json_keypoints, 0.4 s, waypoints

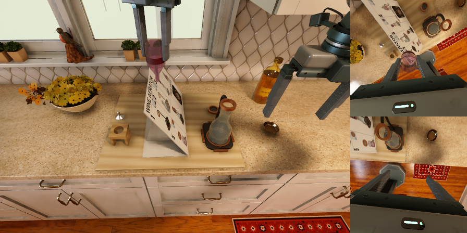R 461 -290 324, 0 0 -100, 0 -100 0, 128. L 582 86 417, -1 1 -100, -34 -94 0, 55. Base. Camera 137 3 626, 69 4 -72, 6 -100 0
{"right": {"points": [461.2, -290.1, 443.9, 461.0, -215.9, 324.0, 460.8, -363.9, 323.8]}, "left": {"points": [582.5, 84.6, 537.2, 568.9, 50.2, 417.0, 594.7, 120.8, 417.4]}, "base": [0.0, 0.0, 0.000]}

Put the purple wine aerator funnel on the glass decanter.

{"right": {"points": [461.0, -290.4, 443.6, 460.8, -216.1, 323.8, 460.7, -364.1, 323.4]}, "left": {"points": [593.2, -67.4, 516.0, 581.8, -97.6, 395.9, 604.1, -36.5, 396.0]}, "base": [0.0, 0.1, 0.000]}
